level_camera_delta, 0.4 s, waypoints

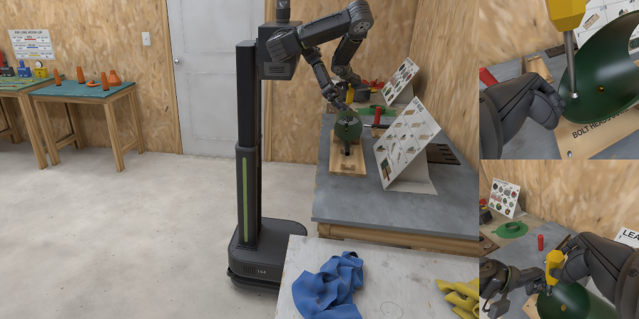R 538 452 1720, 1 85 53, 100 -1 0, 12, tips 12 25 104, 13 60 104, 5 38 52, -9 36 47, -19 36 42. L 543 648 1751, -11 86 -49, -96 3 27, 0, tips 17 -37 68, 14 -41 104, 5 -36 63, -9 -34 55, -19 -32 50. Base. Camera 1595, -1 43 90, 100 3 0

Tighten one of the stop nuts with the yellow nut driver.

R501497501501505500488t509536481i508456474m500500500r500500500l500500500 L499503501500500500500t500500500i501504499m500500500r500500500l500500500 B500500500
